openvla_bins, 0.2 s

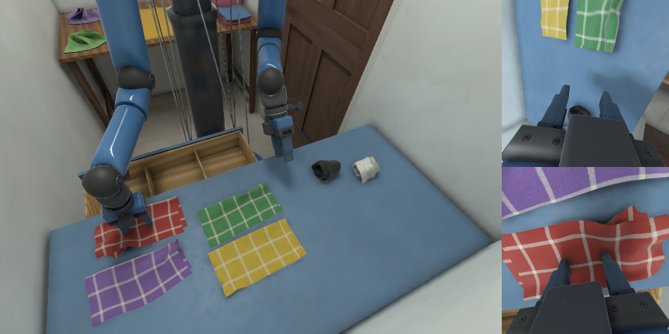R -330 168 718, -2 61 80, -92 29 -25, 53. L 103 -37 767, 21 92 34, -35 -25 90, 51. Base. Camera 1444, 2 -61 -79

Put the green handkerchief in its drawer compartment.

128 128 128 128 128 128 129 128 128 128 128 128 128 138 128 128 128
